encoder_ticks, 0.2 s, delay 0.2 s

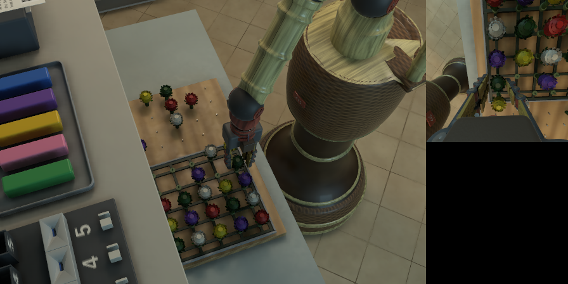R joints -15 14 38 96 0 32 -65, 526 132 86, -1 0 -100, 98 -18 -1, 42. Torso joints 260. Camera 941 637 1272, -28 -43 -86, -86 51 2
1880,2206,2477,3143,2050,2414,1310,42,260

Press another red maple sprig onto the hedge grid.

1881,2189,2466,3149,2049,2438,1309,42,260
